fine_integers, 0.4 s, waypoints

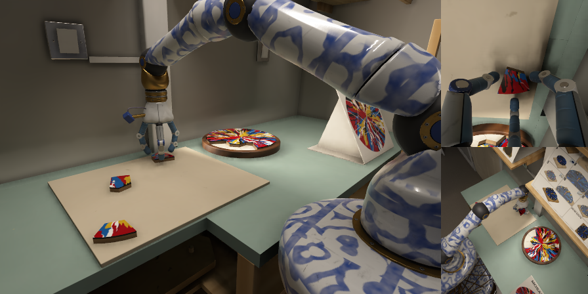R 674 51 35, 0 0 -100, 90 -44 0, 59, tips 0 -38 146, 33 19 147, -32 19 147. Base. Camera 29 421 294, 68 -66 -32, -69 -72 1
67384,5109,3460,26672,16546,-30,5920,0,-3758,14631,3279,1871,14672,-3238,1884,14672,0,0,0

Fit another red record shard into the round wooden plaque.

67353,5112,2641,26667,16552,-23,5939,0,-3779,14635,3286,1841,14594,-3256,1919,14618,0,15,-1
